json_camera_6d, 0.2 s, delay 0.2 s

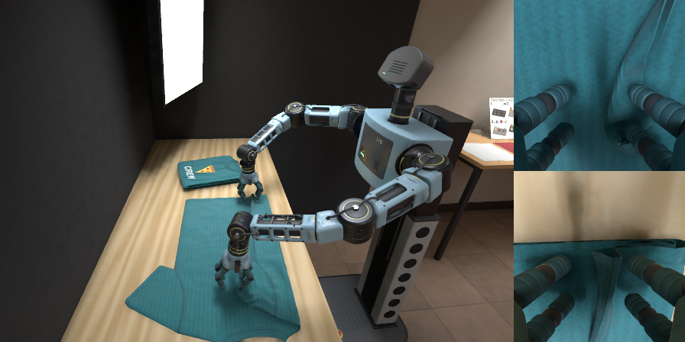R -29 116 1330, 7 87 49, 99 -12 8, 44, tips 18 -30 131, 19 30 131, -19 30 131, -19 -30 131. L -76 348 898, -15 87 47, 98 7 18, 44, tips 19 30 131, 19 -30 131, -19 -30 131, -19 30 131. Base. Camera 778, 4 -88 -48
{"right": {"position": [-0.029, 0.116, 1.330], "rotation": [-0.127, -0.482, 0.867, 0.990, -0.119, 0.079], "gripper": 0.044, "thumb": [0.018, -0.030, 0.131], "index": [0.019, 0.030, 0.131], "middle": [-0.019, 0.030, 0.131], "ring": [-0.019, -0.030, 0.131]}, "left": {"position": [-0.076, 0.348, 0.898], "rotation": [-0.123, -0.487, 0.865, 0.981, 0.071, 0.179], "gripper": 0.044, "thumb": [0.019, 0.030, 0.131], "index": [0.019, -0.030, 0.131], "middle": [-0.019, -0.030, 0.131], "ring": [-0.019, 0.030, 0.131]}, "base": [0.000, 0.000, 0.000]}

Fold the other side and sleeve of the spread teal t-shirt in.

{"right": {"position": [-0.052, 0.112, 1.325], "rotation": [-0.127, -0.484, 0.866, 0.992, -0.042, 0.121], "gripper": 0.046, "thumb": [0.018, -0.031, 0.131], "index": [0.019, 0.031, 0.131], "middle": [-0.019, 0.031, 0.131], "ring": [-0.019, -0.031, 0.131]}, "left": {"position": [-0.097, 0.343, 0.893], "rotation": [-0.123, -0.483, 0.867, 0.965, 0.145, 0.218], "gripper": 0.046, "thumb": [0.019, 0.031, 0.131], "index": [0.019, -0.030, 0.131], "middle": [-0.019, -0.031, 0.131], "ring": [-0.019, 0.031, 0.131]}, "base": [0.000, 0.000, 0.000]}
